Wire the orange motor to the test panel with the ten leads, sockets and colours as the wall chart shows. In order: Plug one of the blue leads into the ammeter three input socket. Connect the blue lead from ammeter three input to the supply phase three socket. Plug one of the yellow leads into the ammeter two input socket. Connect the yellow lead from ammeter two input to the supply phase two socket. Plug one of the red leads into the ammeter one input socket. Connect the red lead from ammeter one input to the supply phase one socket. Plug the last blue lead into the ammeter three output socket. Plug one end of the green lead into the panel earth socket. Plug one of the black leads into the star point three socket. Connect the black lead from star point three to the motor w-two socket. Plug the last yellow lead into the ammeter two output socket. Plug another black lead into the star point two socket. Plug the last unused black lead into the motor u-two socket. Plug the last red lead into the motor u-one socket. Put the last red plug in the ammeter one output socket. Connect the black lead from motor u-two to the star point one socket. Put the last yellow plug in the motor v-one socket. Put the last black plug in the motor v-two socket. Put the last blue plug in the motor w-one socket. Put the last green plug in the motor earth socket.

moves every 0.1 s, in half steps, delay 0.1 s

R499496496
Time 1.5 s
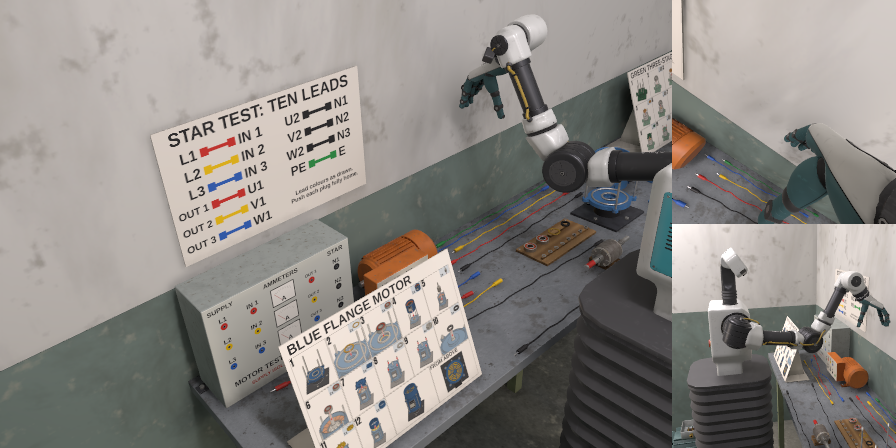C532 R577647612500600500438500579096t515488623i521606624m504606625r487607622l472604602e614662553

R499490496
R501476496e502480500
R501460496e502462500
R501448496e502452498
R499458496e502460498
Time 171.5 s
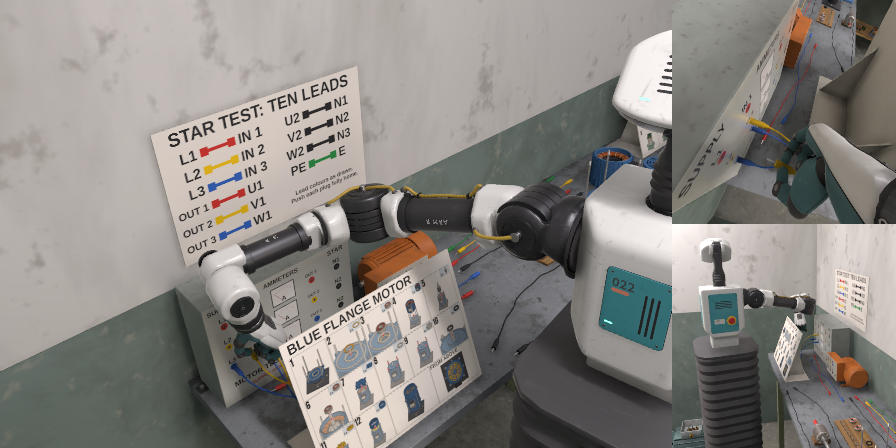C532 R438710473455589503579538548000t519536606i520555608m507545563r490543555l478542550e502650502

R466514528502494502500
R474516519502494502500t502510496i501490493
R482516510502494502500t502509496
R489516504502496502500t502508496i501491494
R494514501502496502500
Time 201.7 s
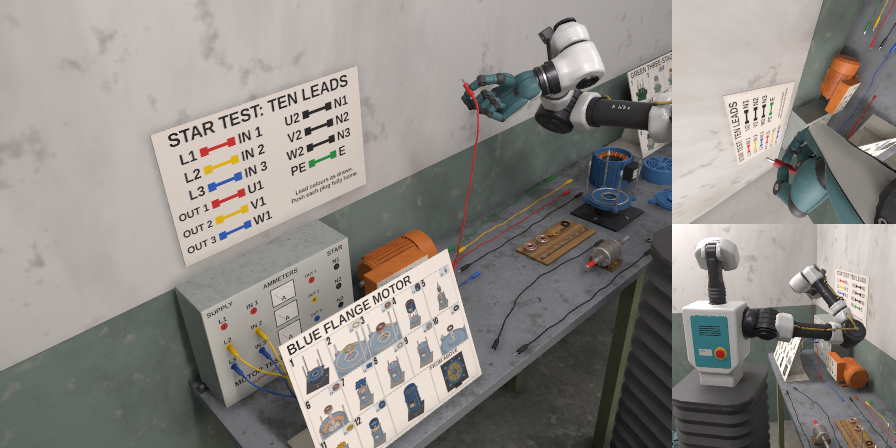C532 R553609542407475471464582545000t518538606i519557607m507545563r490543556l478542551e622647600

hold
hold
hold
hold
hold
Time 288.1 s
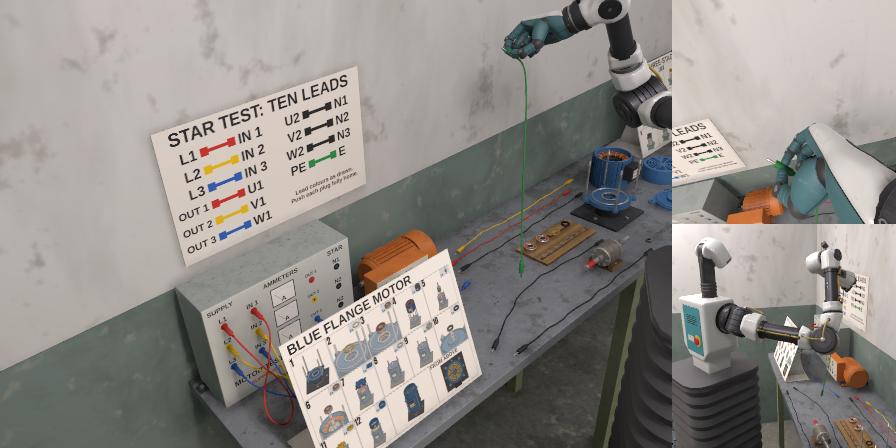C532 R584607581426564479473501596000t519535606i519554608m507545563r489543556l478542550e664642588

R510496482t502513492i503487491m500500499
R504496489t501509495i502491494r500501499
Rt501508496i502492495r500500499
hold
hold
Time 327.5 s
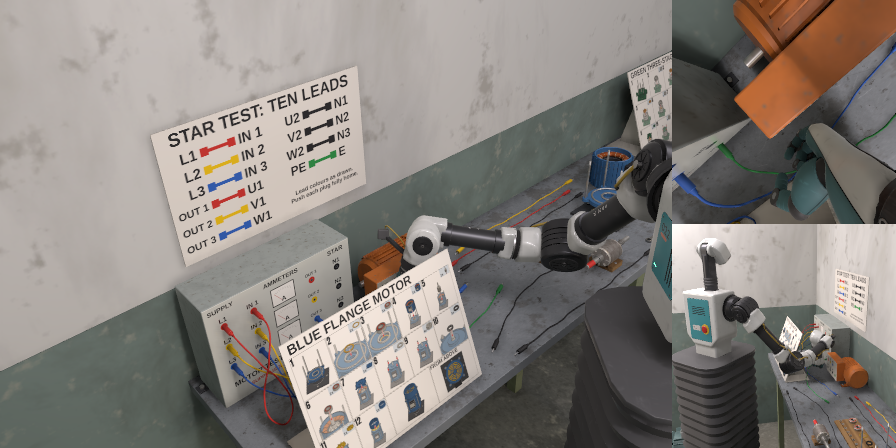C532 R503735519437553444527583549011t517529606i517565608m506543574r490541566l479539560e606696527

B485501493
B474502487
B473502486
B483501491
hold
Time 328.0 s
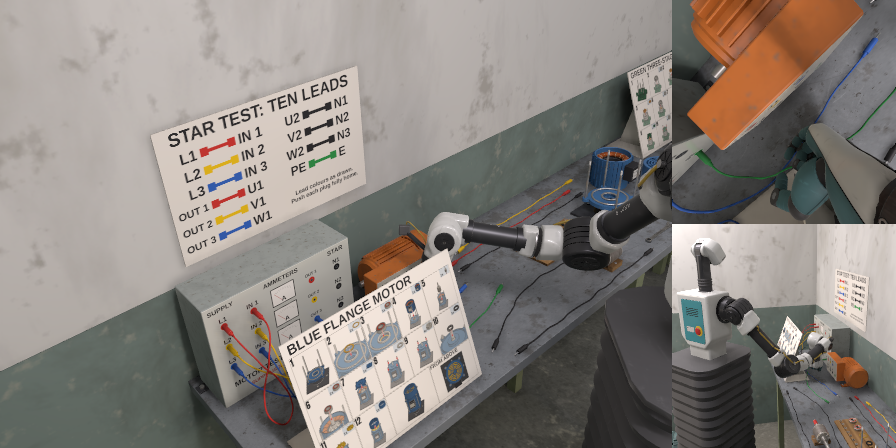C532 R517734521435553446528583548011t517529606i517565608m506543574r490541566l479539560e618696527

hold
hold
hold
hold
hold
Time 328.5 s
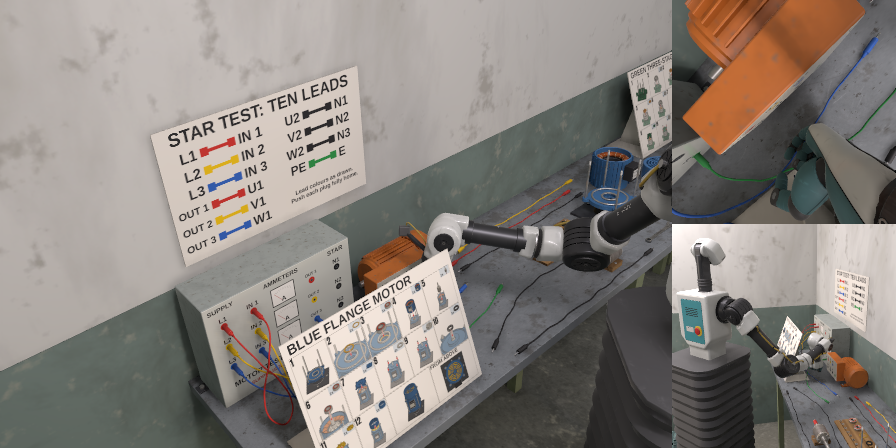C532 R515736522435554446529583548011t517529606i517565608m506543574r490541566l479539560e619696526

hold
hold
hold
hold
R508496500506494501500
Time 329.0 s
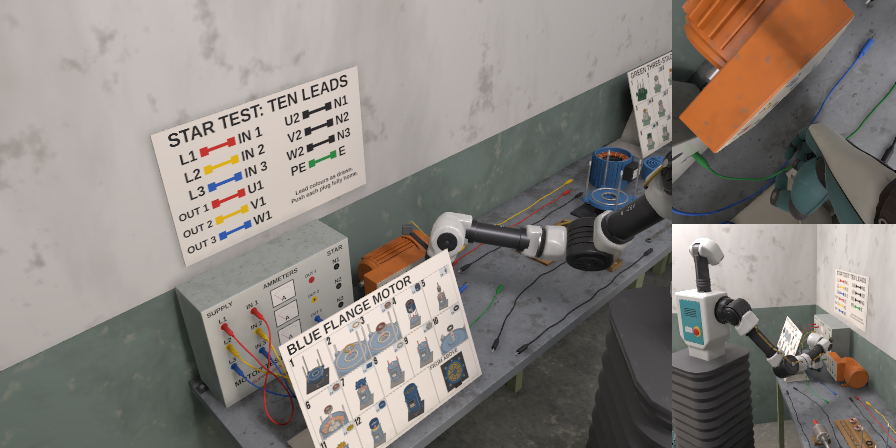C532 R516735522435553446529583548011t517529606i517565608m506543574r490541566l479539560e619696526

R518492502510488502500
R532490504517482506500
R538490504523476507500
R542490503525472507500
R541490500525472505500
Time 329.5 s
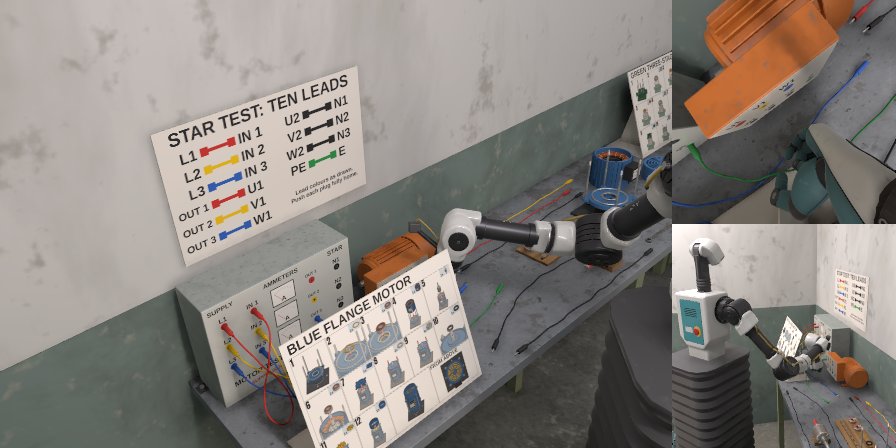C532 R523734523441559445518576562011t517529606i517565608m506543574r490541566l479539560e625696529

R541494500525474505500
R539496500525474505500
R539498498527472506500
R539498498527472506500
R540500496525472505500
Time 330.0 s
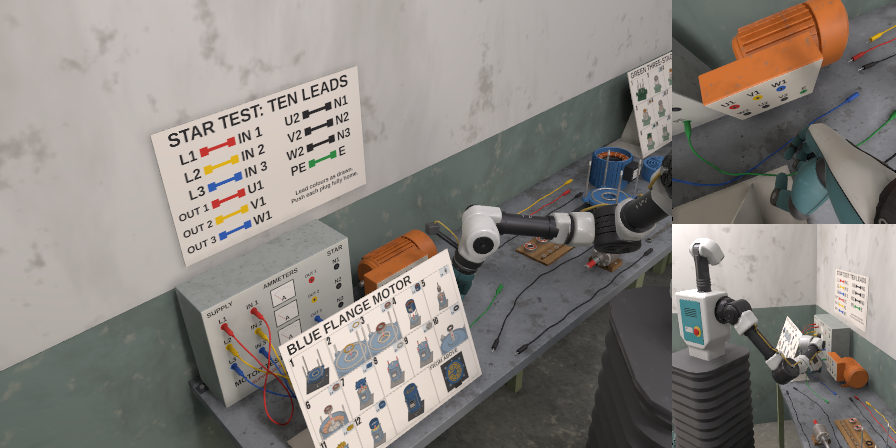C532 R534734523451569447497560580011t517529606i517565608m506543574r490541566l479539560e636693534

R539500498525472505500
R537502497524472505500
R538502495524470505500
R538504495524470505500
R538504495524470505500
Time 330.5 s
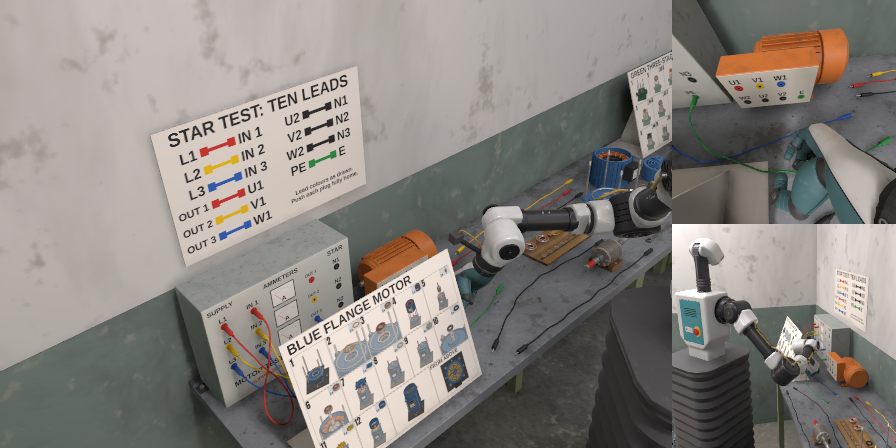C532 R544735523461579452472540587011t517529606i517565608m506543574r490541566l479539560e647688540

R538504495524470505500
R538502494524470505500
R538504494522470504500
R536506495522470504500
R536506495522468502500
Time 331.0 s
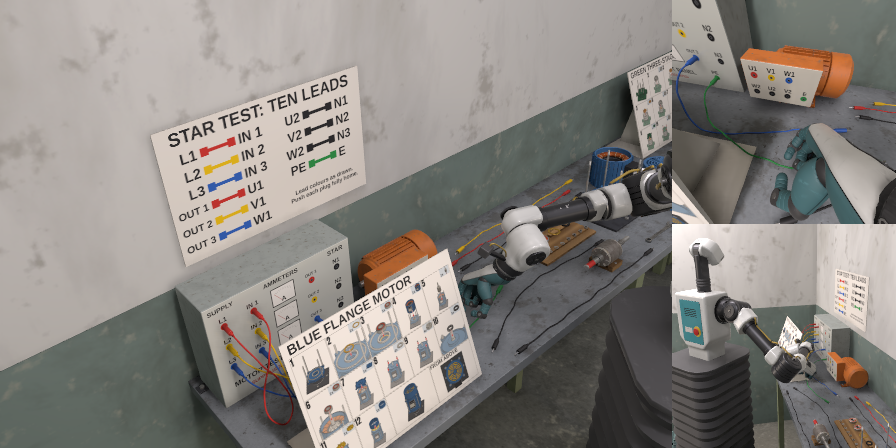C532 R555737523470586459448521583011t517529606i517565608m506543574r490541566l479539560e656679546

R536506493520468502500
R536506493518468502500
R536508493518468502500
R534510493518466500500
R534512493518466500500
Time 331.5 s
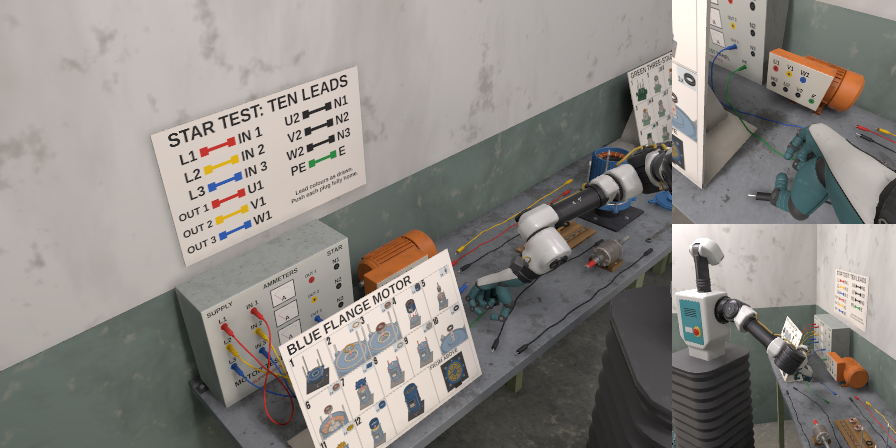C532 R565740522479592468425506566011t517529606i517565608m506543574r490541566l479539560e661667552

R532518494515470499500
R527526495513474498500
R515526497508484500500
R505522495
hold
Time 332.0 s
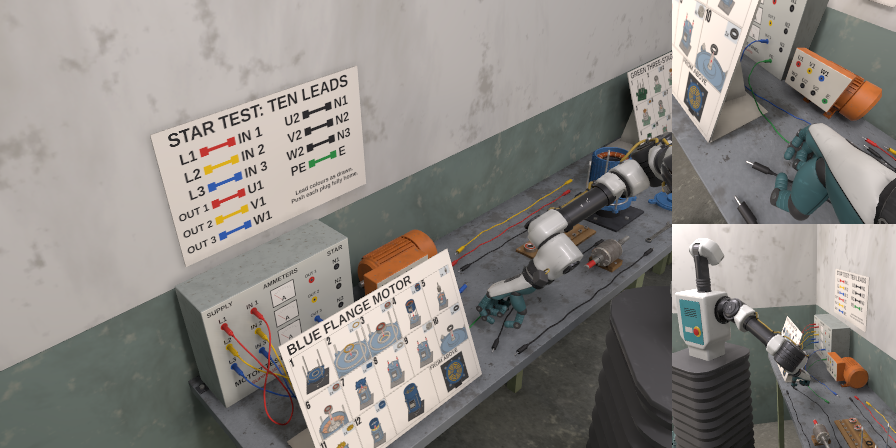C532 R571746521485596475413500549011t517529606i517565608m506543574r490541566l479539560e663662553

R498502498
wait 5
R498498500
hold
hold
hold
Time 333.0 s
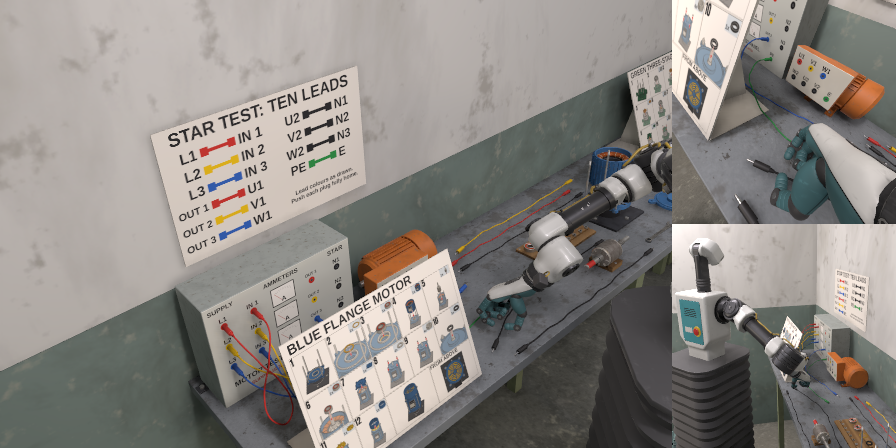C532 R571747521485596475413500549011t517529606i517565608m506543574r490541566l479539560e664665552

R491502486500498500500
R485508474
R482516468500498498500
R484524470
R488528479
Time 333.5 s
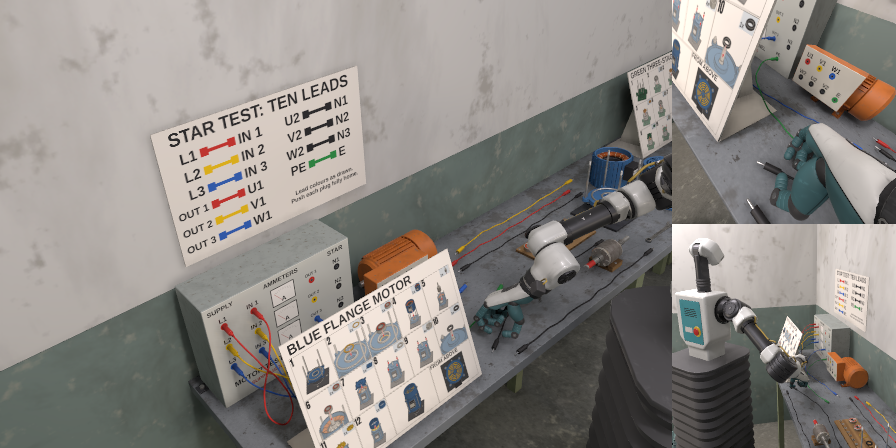C532 R569750517486596474412500548011t517529606i517565608m506543574r490541566l479539560e666674546

R494524491
R498518498
R500510500
R498504500
hold
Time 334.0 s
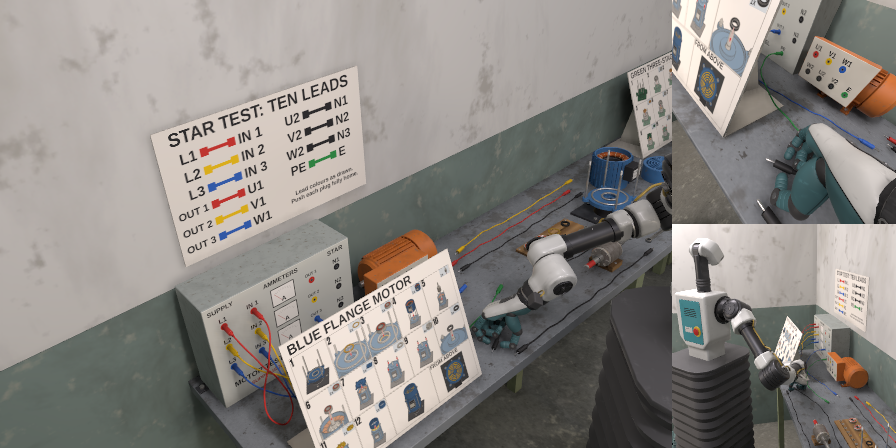C532 R568755515486596474412500548010t517529606i517565608m506543574r490541566l479539560e668683538

hold
Rt500504501i500495501
hold
hold
Rt500503500i501495500
Ri501494500
